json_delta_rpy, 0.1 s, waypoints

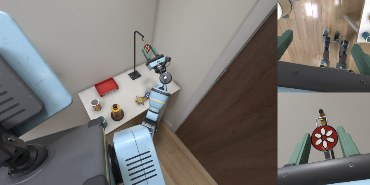R 596 -497 357, 88 24 41, 26 -96 -1, 49. L 493 252 490, 0 0 -100, 0 -100 0, 110. Base. Camera 8 -223 808, 54 -21 -81, -33 -94 2

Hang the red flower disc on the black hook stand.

{"right": {"position": {"x": 21.6, "y": 5.8, "z": 1.5}, "rotation": {"roll": 1.2, "pitch": -4.1, "yaw": 0.0}, "grip": 0.38}, "left": {"position": {"x": 0.1, "y": 0.0, "z": -0.1}}, "base": {"forward": 0.0, "left": 0.1, "turn_left": 0.0}}
